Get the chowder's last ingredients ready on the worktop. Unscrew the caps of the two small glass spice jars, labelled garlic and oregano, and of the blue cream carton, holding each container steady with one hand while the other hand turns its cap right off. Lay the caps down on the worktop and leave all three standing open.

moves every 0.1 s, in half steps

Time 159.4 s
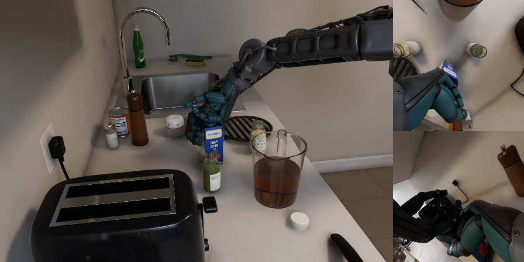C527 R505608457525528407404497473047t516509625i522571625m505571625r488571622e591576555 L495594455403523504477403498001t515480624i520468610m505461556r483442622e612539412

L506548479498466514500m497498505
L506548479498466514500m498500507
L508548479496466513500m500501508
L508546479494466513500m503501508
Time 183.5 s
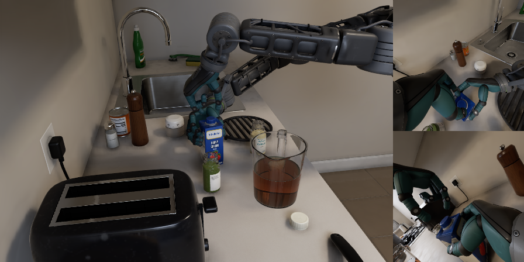C527 R506609458525528407404497474047t516510625i521572625m505572625r488572622e591576555 L506591457530594517594473482018t515477625i516431625m506457574r490459566e603550436

L502508500t501489497i501511497m500500498r500500498
L502508500500502500500t500496499i500503499m500499500r500501500
L502508502t500491498i500507498m500500498r500500498
L502508500t499505502i499494502m500500501r500500501
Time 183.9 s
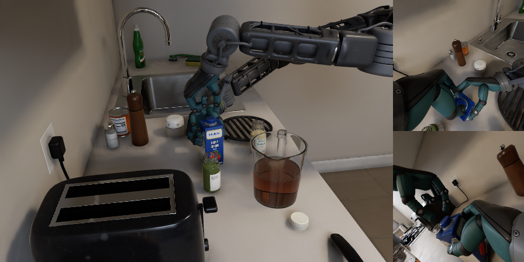C527 R506609458525528407404497474047t516510625i521572625m505572625r488572622e591576555 L506593458531594516594473481007t516469623i516438624m506456573r490460565e603551435

Rt498539490r500493498 L502508500t500499500i500501500m500501500r500499500
L500508500t499506502i499494502m500500502r500500501
L502508500
hold
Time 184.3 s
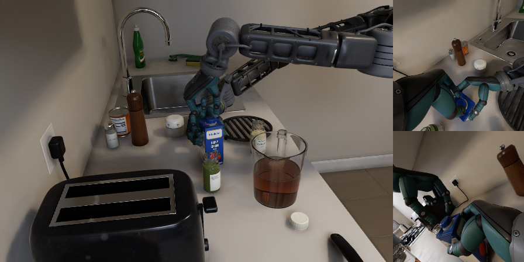C527 R506609457525528407404497474047t516510625i521572625m505572625r488572622e591576555 L506594457530594516594473481011t515472624i515434625m506457574r490459565e603551434

Lt500501500
hold
hold
Lt500499500i500502500
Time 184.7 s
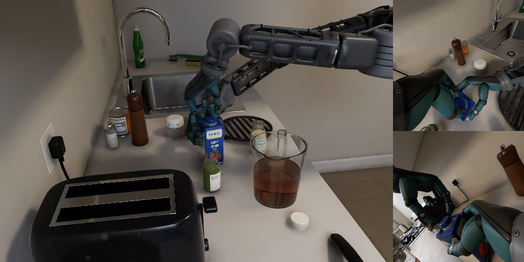C527 R506609457525528407404497474047t516510625i521572625m505572625r488572622e591576555 L506594457530594516594473481014t515474625i515432626m506457575r490460566e603551434

L500506500
L498510500
L500512502
L500512502
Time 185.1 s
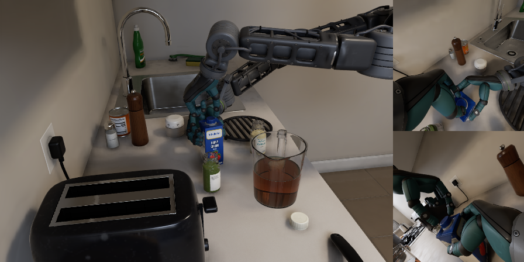C527 R506609458525528407404497474047t516510625i521572625m505572625r488572622e591576555 L506595457531594516594473481013t515473625i515434626m506457575r490460566e603552435

L502512500
L502512502
L502512500
L502514500t500499500
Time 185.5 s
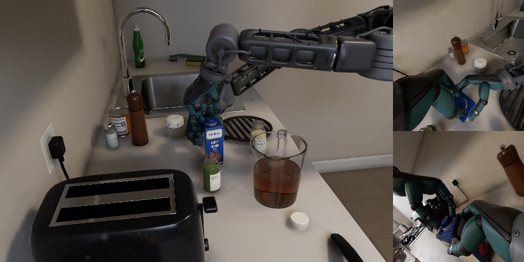C527 R506609457525528407404497474047t516510625i521572625m505572625r488572622e591576555 L506597457531594516594473481013t515473625i515434626m506457575r490460566e603553434

hold
hold
hold
L502512502
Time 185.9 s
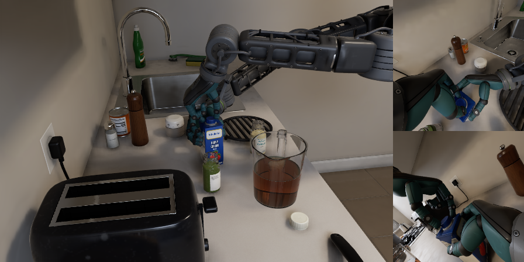C527 R506609457525528407404497474047t516510625i521572625m505572625r488572622e591576555 L506597457531594516594473481013t516474625i515434626m506457575r490460566e603553434

Lt499497500
hold
Lt499497499
Lt499496499
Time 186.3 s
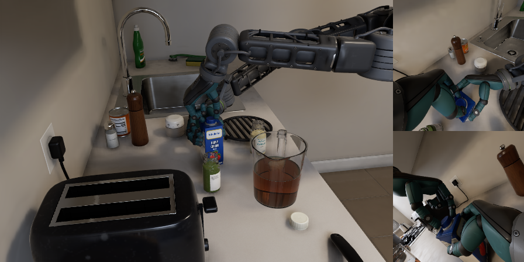C527 R506609457525528407404497474047t516510625i521572625m505572625r488572622e591576555 L506597457531594516594473481013t515474625i515434626m506457575r490460566e603553434

L502512500500500502500t499498500i500506500
L502510500501500506500t499500500
L504510501503500509500i501507500
Lt500499500i501507500
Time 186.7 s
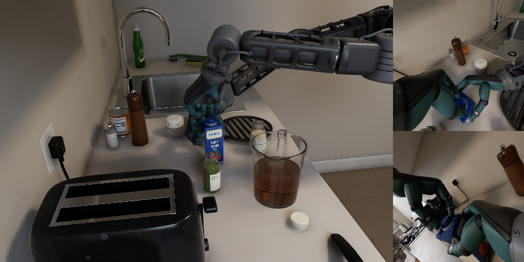C527 R506609457525528407404497474047t516510624i521572625m505572625r488572622e591576555 L505597457528595517595476480012t515475624i515438626m506457575r490460566e604553428

L504516501t500493499i501507498m500500499
L502522502500500502500t500491498i501508496m500500497r500500498
L504526501i501507497r500500497
L504528501m500500497
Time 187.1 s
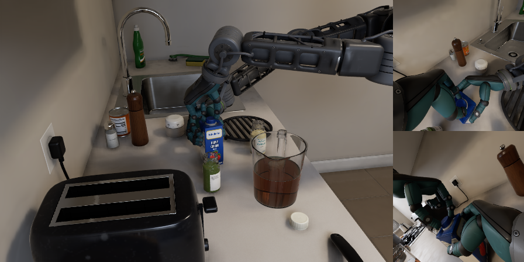C527 R506609457525528407404497474047t516510624i521571625m505572625r488572622e591576555 L505598457526595517595477480012t516476624i516441625m506456572r490459564e604553426

Rt497540490i499479494m500490497r500495499 L504530501i501507498m500500497r500500498
hold
L504532501
hold
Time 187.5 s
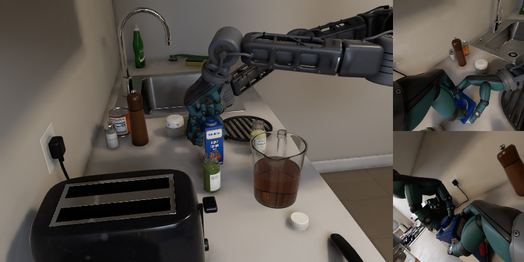C527 R506608457525528407404497474047t516510624i521571625m505572625r488572622e591576555 L505598457526595517595477480013t517477624i516441625m506456570r490459562e604553427

L506532501
hold
L506534501
hold
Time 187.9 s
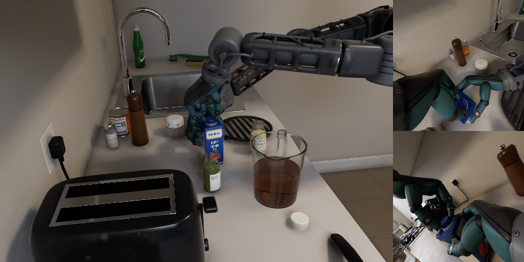C527 R506608457525528407404497473047t516510624i521571625m505572625r488572622e591576555 L505598457526595517595477480014t517478624i516441625m506456569r490459562e604554426

hold
Lt499485498i501506499m500500499r500499499
L508528501t499483497i501507498m500500498r500499498
L506504501500500500500t500487498i501505498
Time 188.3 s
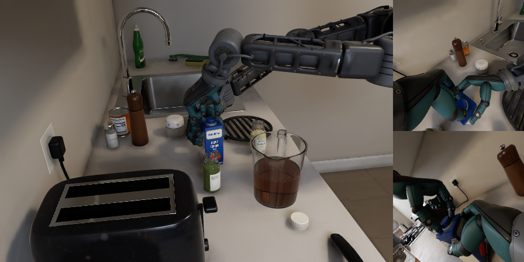C527 R506608457525528407404497474047t516510624i521571625m505572625r488572622e591576555 L505599457525595518596478480016t516481625i516444624m506456569r490459561e604554426

L506508501500500498500t500495499i500501499m500500501r500501500
L506514501498500498500t500502500i500499500r500501502
L504510501t500505500i500498500
L506502499500500500500t500506500i500495500r500500501
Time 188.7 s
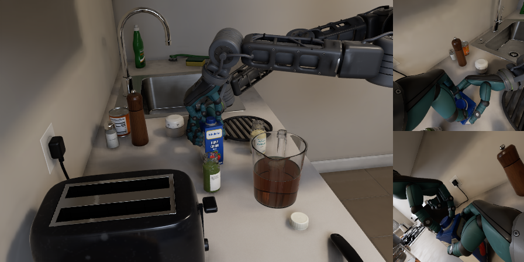C527 R506608457525528407404497474047t516510624i521572625m505572625r488572622e591576555 L505599457526595517596478481018t516482625i516442624m507456569r490460562e604554426

L509498497505500505500t499506500i499484501m500500502r500500502
L509494496510500514500t499500500i499482501r500500503
L509492494513498519500t499495500i499488501m500501503
L509492494513498521500i500497500m500500503r500500502
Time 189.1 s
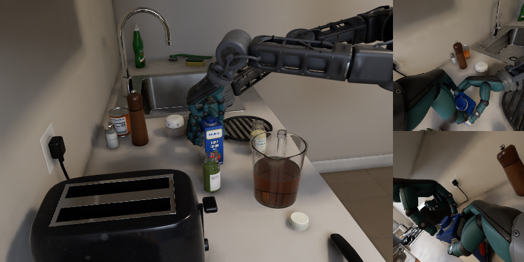C527 R506608457525528407404497474047t516510624i521572625m505572625r488572622e591576555 L506597457518596522597487480029t515484625i515424625m507457572r490460565e607554415

L509494496513498519500i500502500
L509494496513500519500i500502500
L507496497
hold
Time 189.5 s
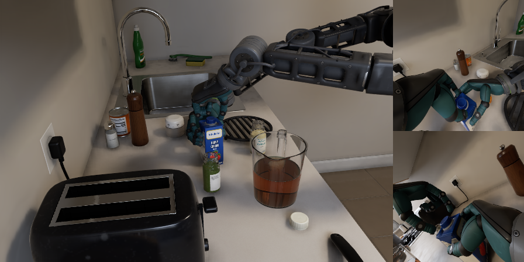C527 R506608457525528407404497474047t516510624i521572625m505572625r488572622e591575555 L507596456507595529598499480025t515481625i515426625m507456574r490460566e612556404

hold
hold
hold
hold
